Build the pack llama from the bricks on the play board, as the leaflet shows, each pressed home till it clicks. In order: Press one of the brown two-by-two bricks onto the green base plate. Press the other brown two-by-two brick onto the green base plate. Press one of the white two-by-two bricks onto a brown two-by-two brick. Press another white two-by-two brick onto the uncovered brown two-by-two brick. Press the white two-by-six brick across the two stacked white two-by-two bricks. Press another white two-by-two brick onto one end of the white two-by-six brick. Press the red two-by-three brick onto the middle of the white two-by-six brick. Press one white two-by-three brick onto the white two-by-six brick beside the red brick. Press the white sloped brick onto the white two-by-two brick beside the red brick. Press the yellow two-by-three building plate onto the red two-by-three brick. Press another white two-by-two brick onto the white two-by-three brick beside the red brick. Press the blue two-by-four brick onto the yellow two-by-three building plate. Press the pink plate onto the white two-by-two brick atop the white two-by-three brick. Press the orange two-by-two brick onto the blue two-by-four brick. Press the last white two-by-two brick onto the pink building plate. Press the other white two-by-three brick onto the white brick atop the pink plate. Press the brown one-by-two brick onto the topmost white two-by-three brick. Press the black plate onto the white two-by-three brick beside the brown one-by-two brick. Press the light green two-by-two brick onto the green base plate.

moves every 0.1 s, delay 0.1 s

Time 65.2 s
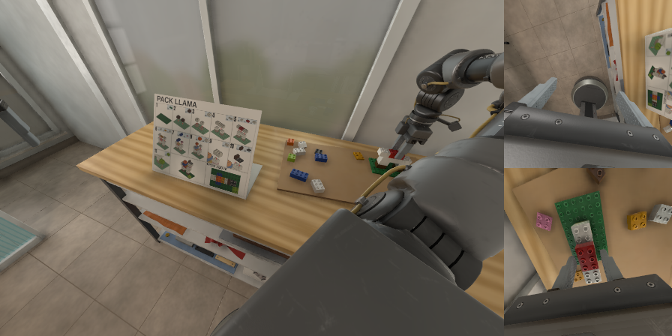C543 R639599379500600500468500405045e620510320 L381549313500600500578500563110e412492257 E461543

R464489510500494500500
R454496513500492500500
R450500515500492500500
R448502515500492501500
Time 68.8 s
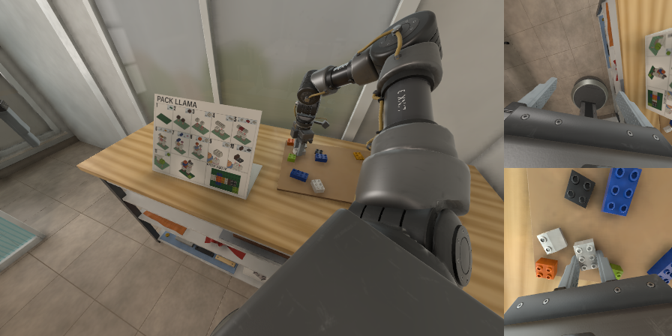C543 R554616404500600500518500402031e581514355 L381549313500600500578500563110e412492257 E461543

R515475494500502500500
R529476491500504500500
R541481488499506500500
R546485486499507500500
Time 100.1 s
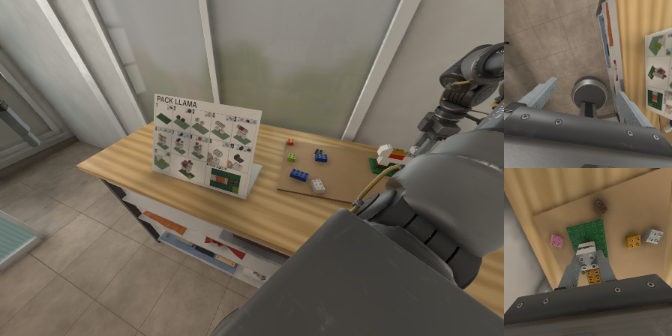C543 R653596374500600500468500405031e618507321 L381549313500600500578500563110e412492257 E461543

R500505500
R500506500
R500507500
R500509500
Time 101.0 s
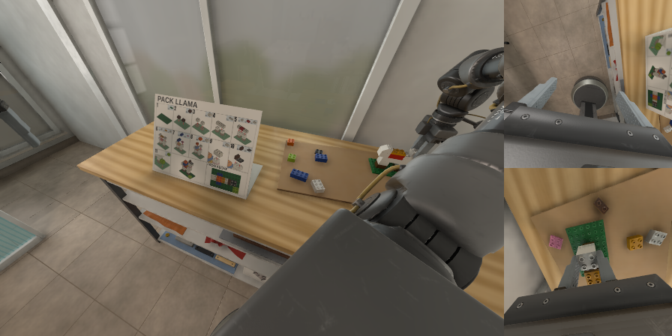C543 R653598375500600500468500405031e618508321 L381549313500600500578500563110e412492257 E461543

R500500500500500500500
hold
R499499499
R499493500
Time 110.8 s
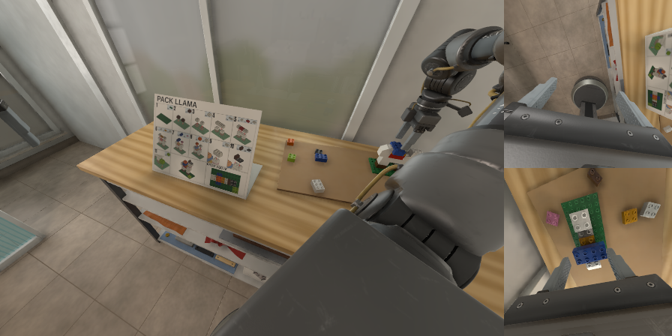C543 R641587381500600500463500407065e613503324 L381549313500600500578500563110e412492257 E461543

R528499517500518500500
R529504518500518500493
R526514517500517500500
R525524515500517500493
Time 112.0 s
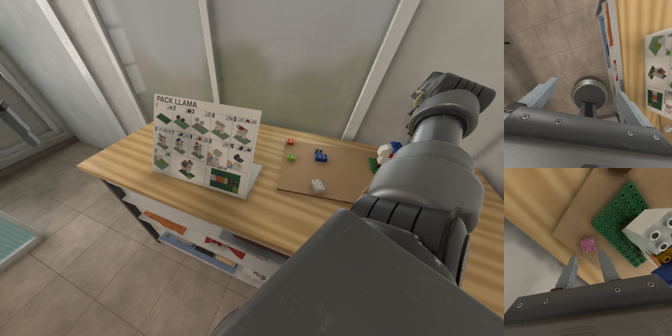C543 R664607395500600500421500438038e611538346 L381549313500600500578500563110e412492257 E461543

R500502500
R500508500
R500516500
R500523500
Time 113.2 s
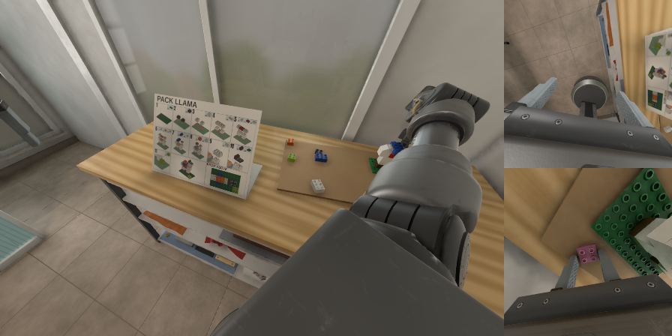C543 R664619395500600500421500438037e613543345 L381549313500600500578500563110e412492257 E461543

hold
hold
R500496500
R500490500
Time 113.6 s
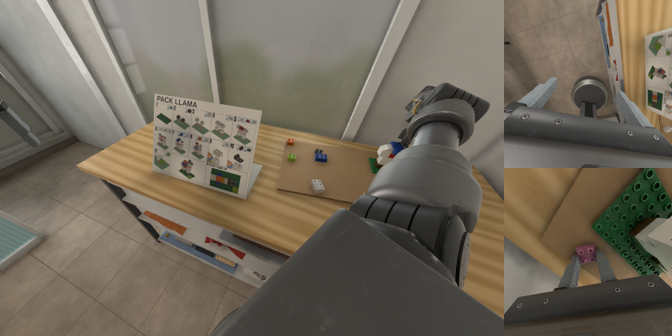C543 R664619395500600500421500438031e612543345 L381549313500600500578500563110e412492257 E461543

R499479499500499499500
R497467496500497499500
R494457491500493500500
R491451486499489500500
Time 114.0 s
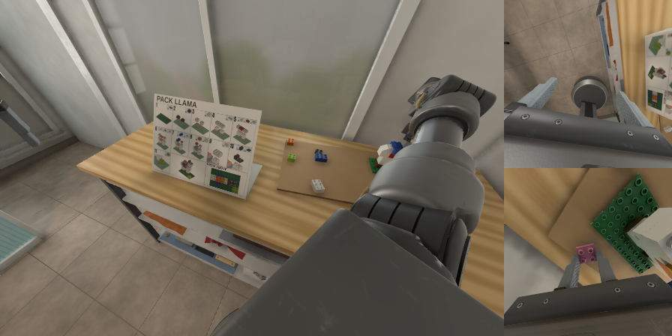C543 R663608394500600501423501436031e611534344 L381549313500600500578500563110e412492257 E461543

R489454483499486500500
R488464481499484500500
R488477478499483500500
R487489477499482501500
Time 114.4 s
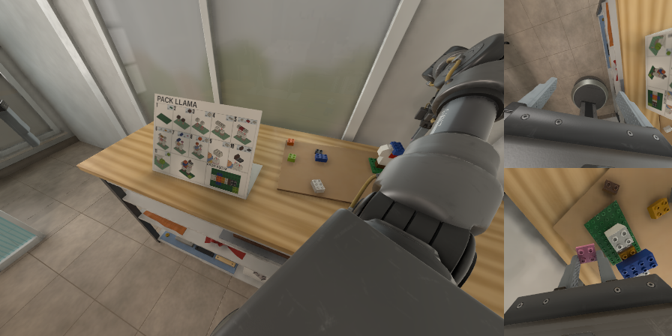C543 R659591387501600500439501421031e613516335 L381549313500600500578500563110e412492257 E461543

R487498477500482501500e511473468
R487501478500482500500e510477468
R489502482500485500500
R492502489500491500500
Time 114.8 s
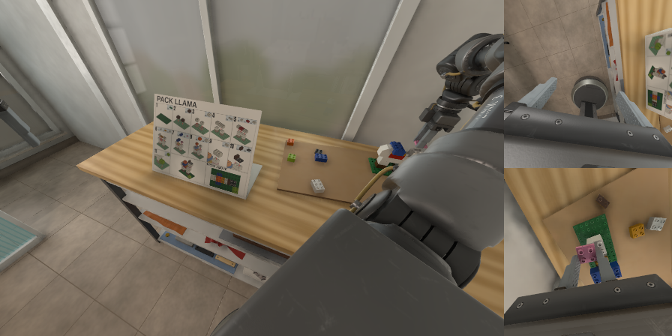C543 R653590377500600500462500407031e617507322 L381549313500600500578500563110e412492257 E461543

R496503495500495500500
R499502499
hold
hold
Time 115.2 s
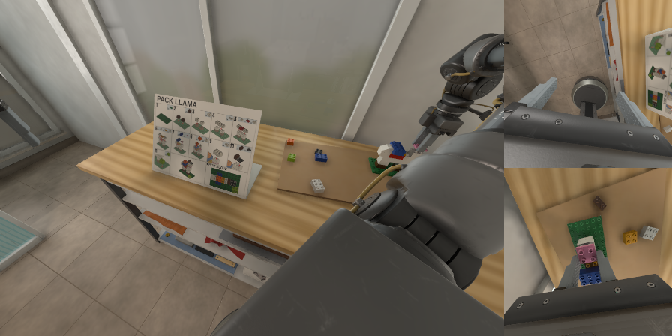C543 R652591375500600500469500405031e617506320 L381549313500600500578500563110e412492257 E461543

hold
hold
R500502500
R500503499
R500504499
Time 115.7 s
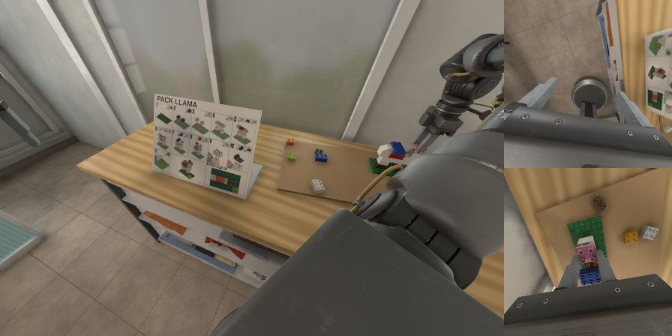C543 R652591375500600500469500405031e618506320 L381549313500600500578500563110e412492257 E461543

R500504500
R500505500
R500506500
R500507500
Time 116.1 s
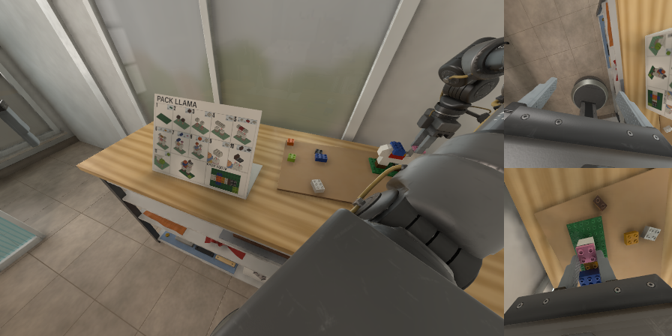C543 R652593375500600501469501405031e619507320 L381549313500600500578500563110e412492257 E461543

R500508500
R500508500
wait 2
R500503500
R500501500499500501513
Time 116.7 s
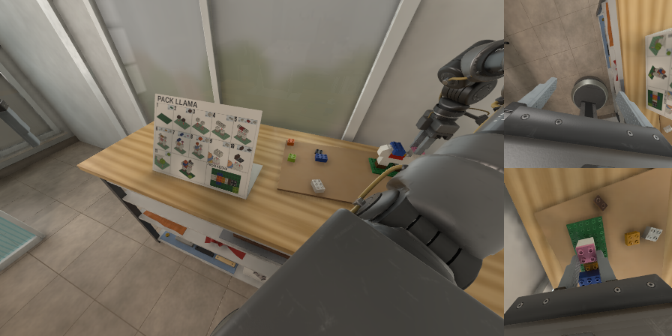C543 R652593375500600501469501405031e619508320 L381549313500600500578500563110e412492257 E461543

R500500500
R500500500500500500500
hold
R499498500
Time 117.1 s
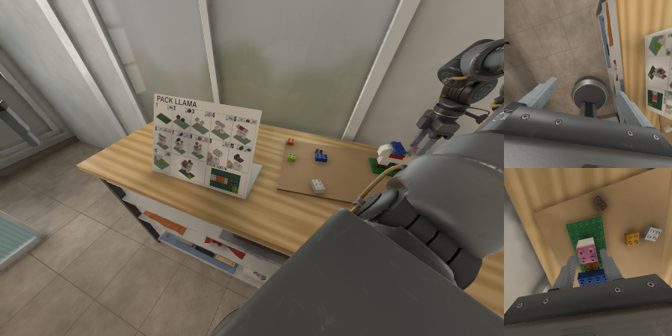C543 R652594375500600500469500405044e618507320 L381549313500600500578500563110e412492257 E461543

R499493500
R497488501
R489484505
R478484509
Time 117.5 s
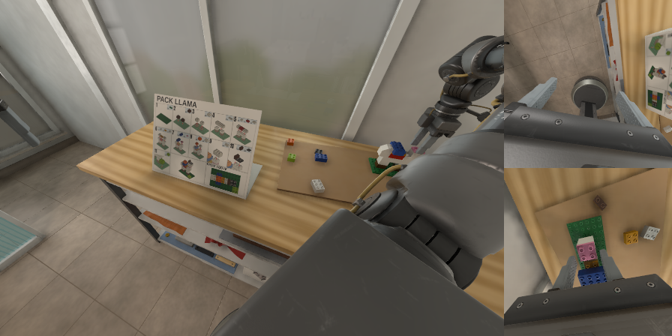C543 R651590376500600500469500405044e616505320 L381549313500600500578500563110e412492257 E461543

R465490515
R456497520500499500500
R452499523
R452500523
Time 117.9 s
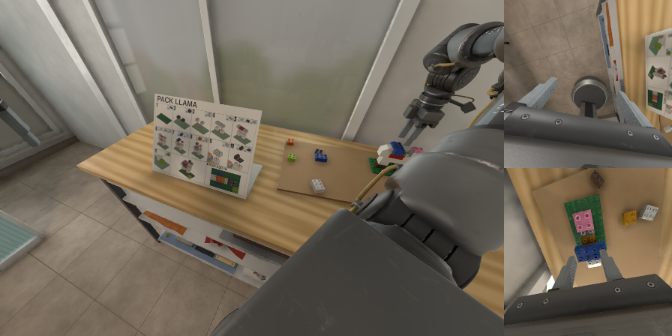C543 R635587383500600500470500405044e612502324 L381549313500600500578500563110e412492257 E461543

R452502522
R451503522500499501500
R452507522
R453511522
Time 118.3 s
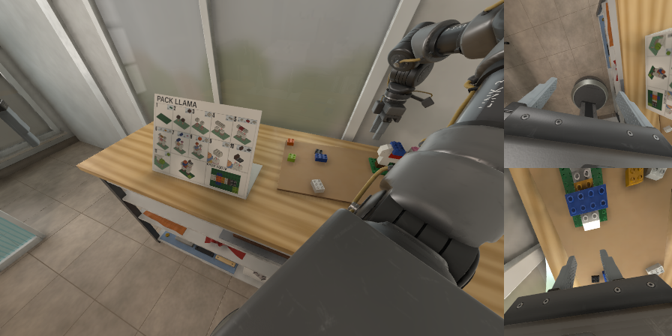C543 R614587393500600500470500404044e605502332 L381549313500600500578500563110e412492257 E461543

R453514522
R453515522500499500500
R453514522
R453514522
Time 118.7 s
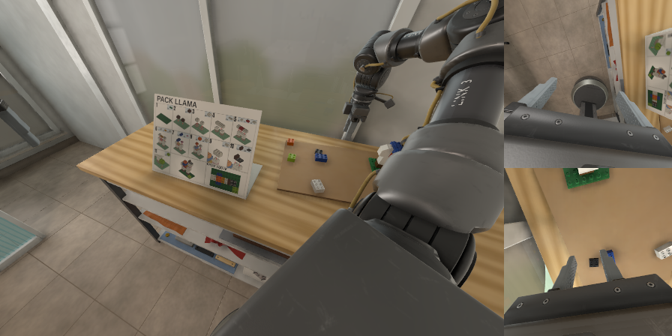C543 R593594403501600499471500404044e595506343 L381549313500600500578500563110e412492257 E461543

R453514522501499501500
R453514522
R453514522
R454513522501499500503
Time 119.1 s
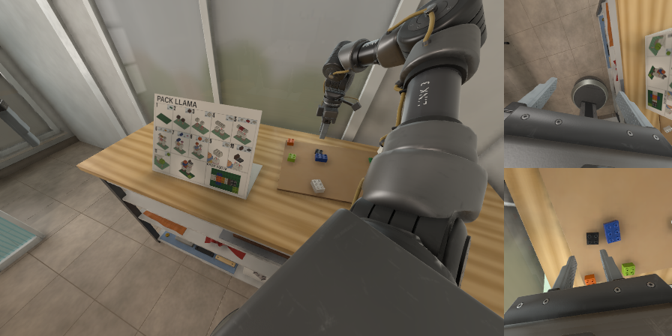C543 R573600412500600500472500404044e581510353 L381549313500600500578500563110e412492257 E461543

R454513522
R456512521
R466510516
R477507510
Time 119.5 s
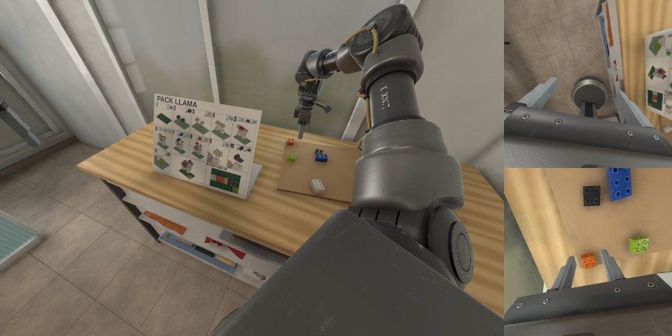C543 R553606421501600500473500404047e566515361 L381549313500600500578500563110e412492257 E461543

R490502505
R498500502
R500499500
hold
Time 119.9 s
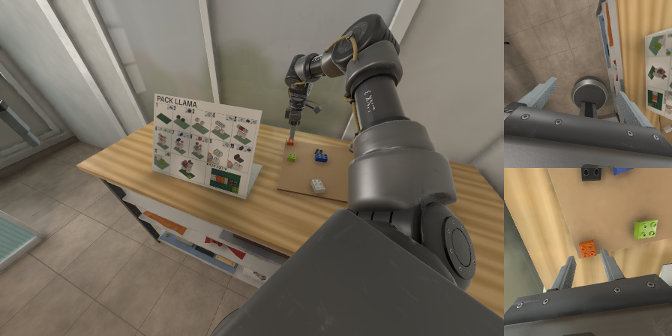C543 R549607424500600500473500404047e563516362 L381549313500600500578500563110e412492257 E461543

hold
hold
R501507500
R501515500
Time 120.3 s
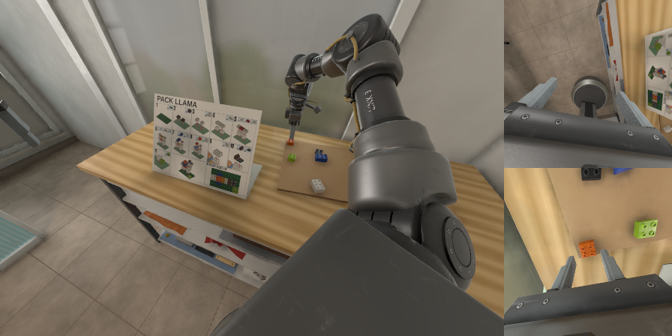C543 R549609424500600500473501404047e563517362 L381549313500600500578500563110e412492257 E461543

R500521500
R500522501
R500515500
R500507500
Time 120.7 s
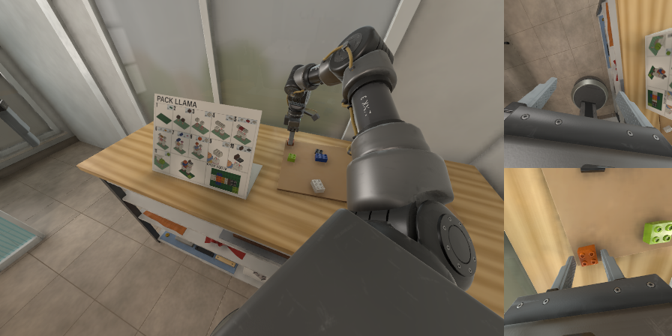C543 R549617424500600500473500404047e564522364 L381549313500600500578500563110e412492257 E461543

R500502500
hold
R500500499500500500460
R500500499500500500460
R500500500500500500460
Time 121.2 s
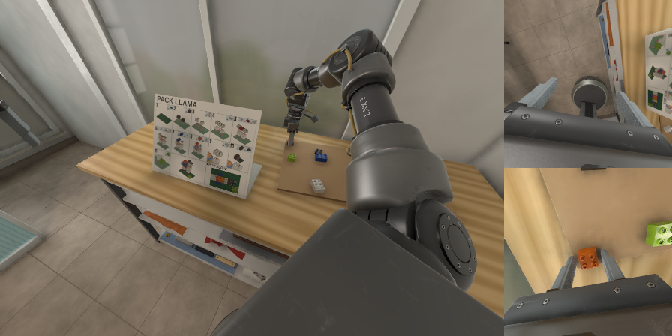C543 R549617424500600500473500404047e564522364 L381549313500600500578500563110e412492257 E461543

hold
R500499500500500500468
hold
hold
R500493500
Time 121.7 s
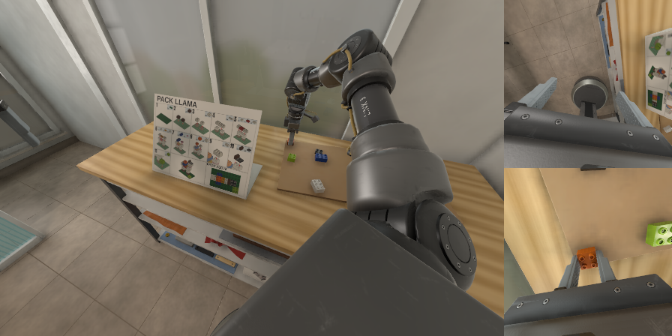C543 R549617424500600500473500404031e564522364 L381549313500600500578500563110e412492257 E461543

R501486499
R507478496
R516473491
R529474485
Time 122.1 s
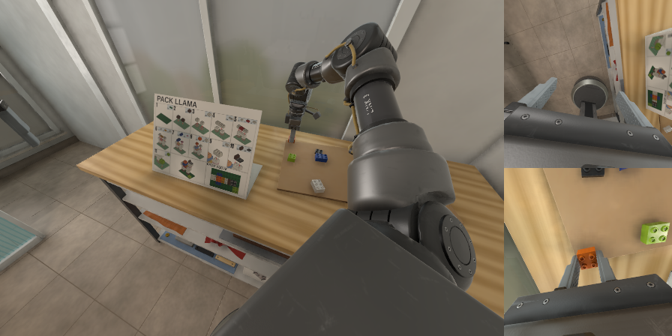C543 R552610423500600501473501404031e567516361 L381549313500600500578500563110e412492257 E461543

R541478480
R546481477499501500500
R547482477
R547482476e534485476
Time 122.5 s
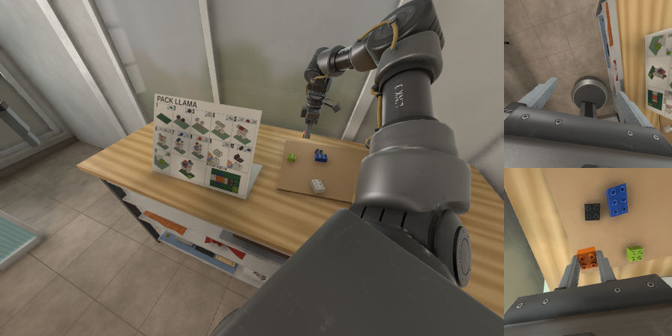C543 R571600413500600500472500404031e584509352 L381549313500600500578500563110e412492257 E461543

R547482476500501499500
R548481476
R547481477
R548482477499501500500
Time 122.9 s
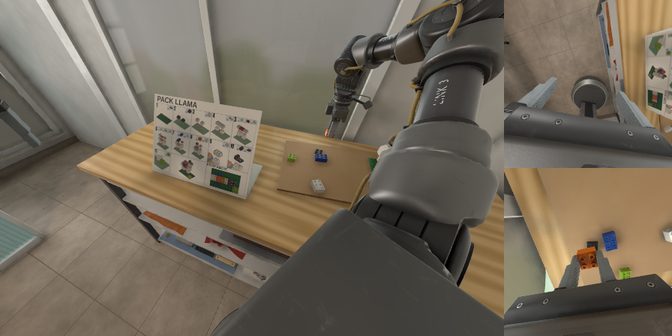C543 R589593404500600501471501404031e598504340 L381549313500600500578500563110e412492257 E461543

R548483477
R549486476500501499500
R549490476500501499500
R550495476
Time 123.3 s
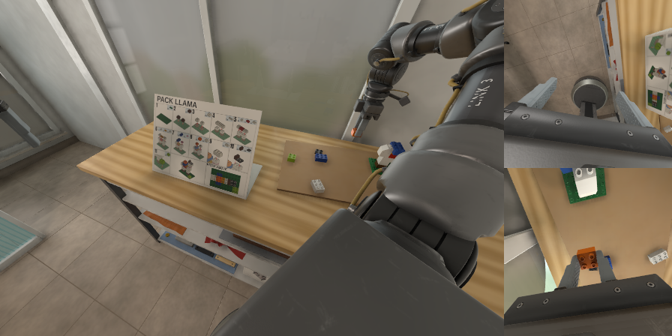C543 R610587393499600501470500405031e608502329 L381549313500600500578500563110e412492257 E461543

R550498476
R548501477500501499500
R543501479
R531502484
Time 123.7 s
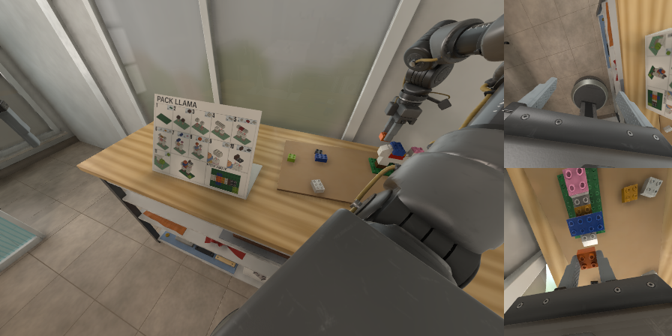C543 R631587383500600501469500405031e614503321 L381549313500600500578500563110e412492257 E461543

R518502491
R507502497
hold
R500500500500501500500
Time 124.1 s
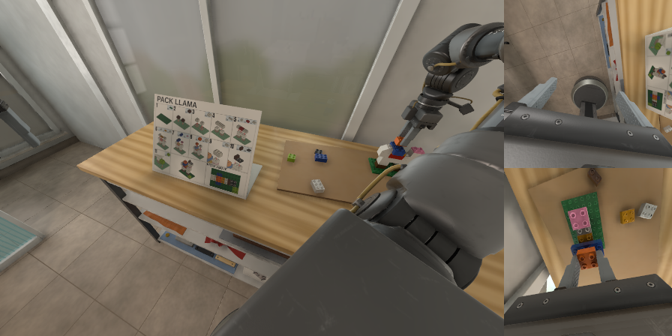C543 R638587379500600500469500405031e616504320 L381549313500600500578500563110e412492257 E461543

hold
hold
R500501500
R500504500
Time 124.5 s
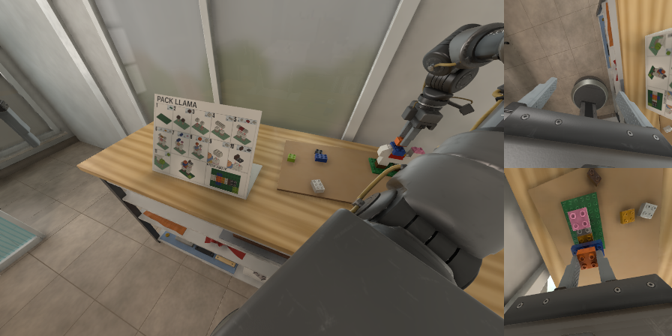C543 R638588380500600500468500405031e616504320 L381549313500600500578500563110e412492257 E461543

R500505500
R500504499
R500505499
R500506500
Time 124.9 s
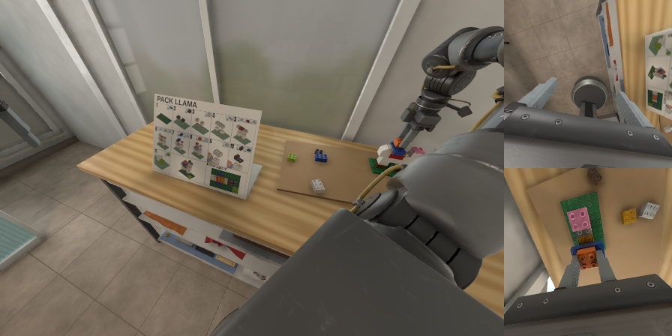C543 R638590379500600500468500405031e617505320 L381549313500600500578500563110e412492257 E461543

R500507500
R500509500
hold
hold
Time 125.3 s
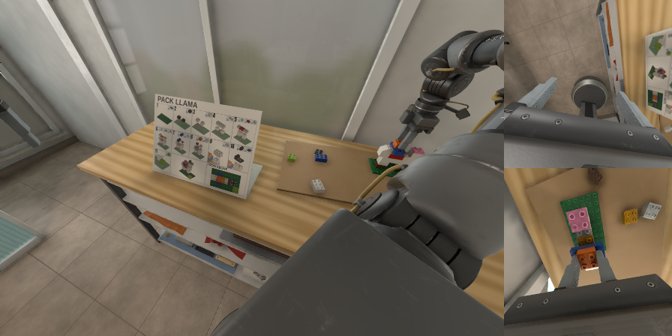C543 R639591380500600501468501405031e618506320 L381550313500600500578500563110e412492257 E461543

R500503500
R500500500499500500514
hold
hold
hold
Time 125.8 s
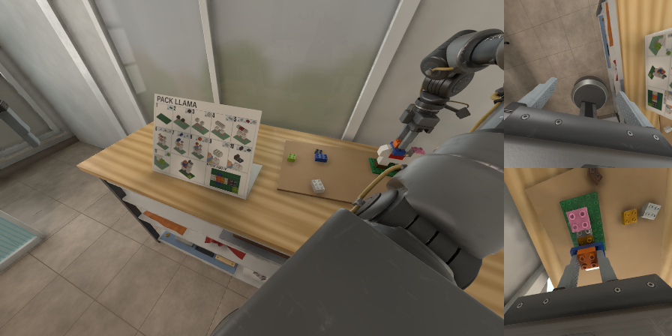C543 R638591379500600500468500405044e617505320 L381549313500600500578500563110e412492257 E461543

R500498499
R500493499
R500486499500501500500
R499479494500502500500e493485493
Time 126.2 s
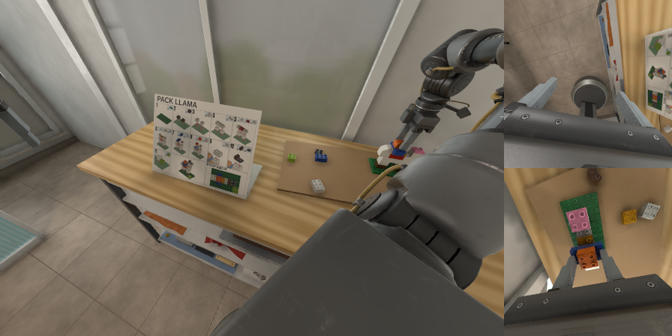C543 R638589379500600500468500405045e616504320 L381549313500600500578500563110e412492257 E461543

R498477486500504500500
R497484471500508500500
R496497458500512501500
R496512454500513501500
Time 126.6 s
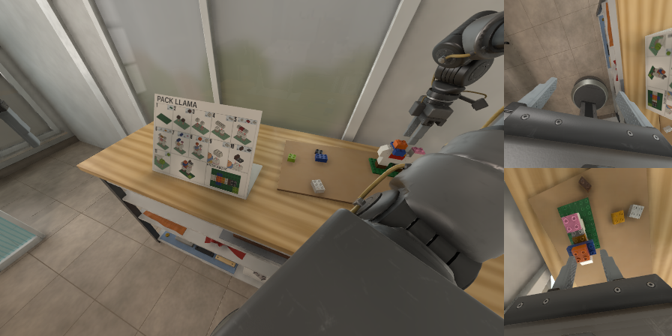C543 R638581370501600500459500409045e619498308 L381550313500600500578500563110e412492257 E461543

R496525456500513500500
R496533458499513500500
R496535460499512500500
R496536461500511500500
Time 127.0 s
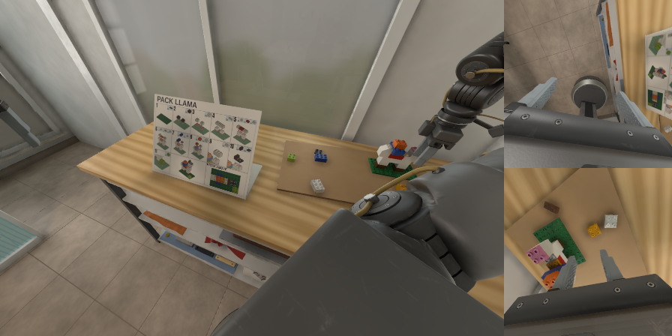C543 R636593351500600500442500418045e628504290 L381549313500600500578500563110e412492257 E461543

R496534463500511500497
R497526471500508500500
R498518481500505500500
R499509491499503500500
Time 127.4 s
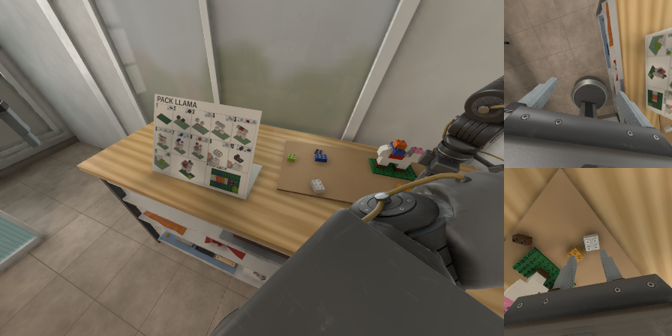C543 R634606338500600501432501427042e633510280 L381549313500600500578500563110e412492257 E461543

hold
hold
hold
hold
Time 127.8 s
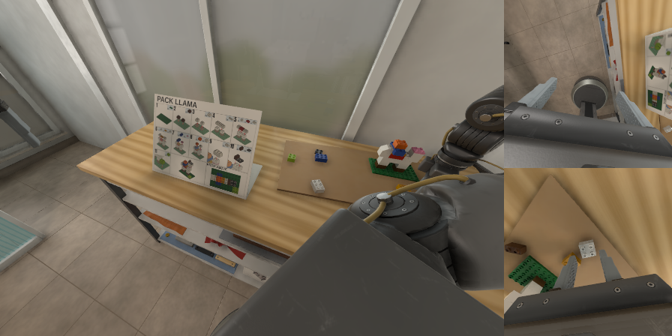C543 R634607336500600500430500428042e633511280 L381549313500600500578500563110e412492257 E461543

hold
R500507500
R500516500
R500523500
R500523500
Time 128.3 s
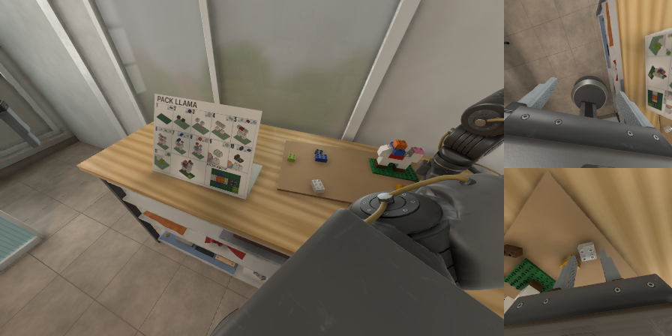C543 R634613336500600500430500428042e635514282 L381549313500600500578500563110e412492257 E461543

R500517500
R500508500
R500502500
R500500500
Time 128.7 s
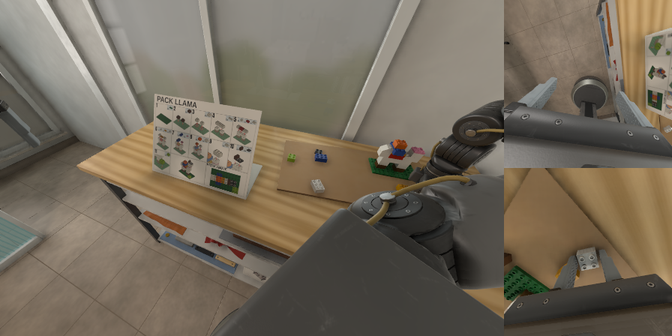C543 R634618336500600500430500428042e636517283 L381549313500600500578500563110e412492257 E461543

hold
R500500500500500500460
R500500500500500500460
R499500500500500500460
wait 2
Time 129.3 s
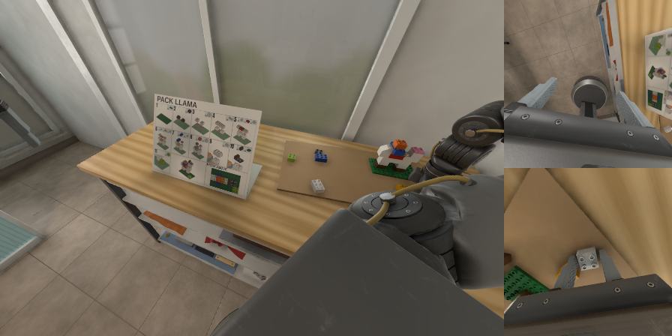C543 R634618336500600500430500428042e636517283 L381549313500600500578500563110e412492257 E461543

hold
R500499500500500500465
hold
R500499499
R500494499
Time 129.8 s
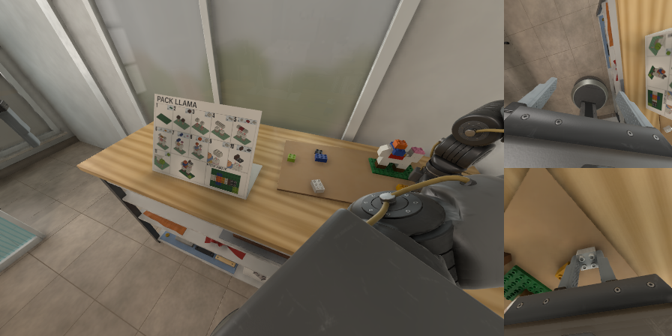C543 R634618336500600500430500428031e636517283 L381549313500600500578500563110e412492257 E461543

R501486501
R503476505500498500500
R506469511500496500500
R510467521500493500500
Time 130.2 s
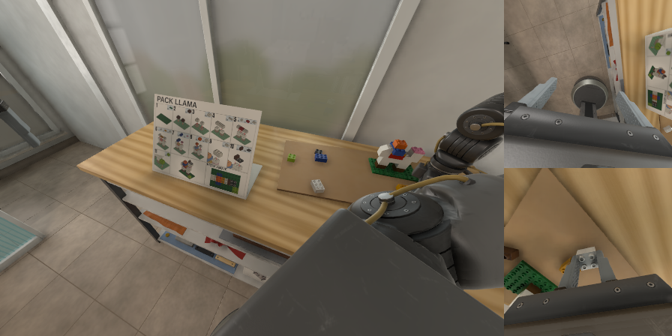C543 R635611338500600500432500427031e633511283 L381549313500600500578500563110e412492257 E461543

R515467531500490500500
R517467536500488500500
R518468537500487500500
R518471537500487500500
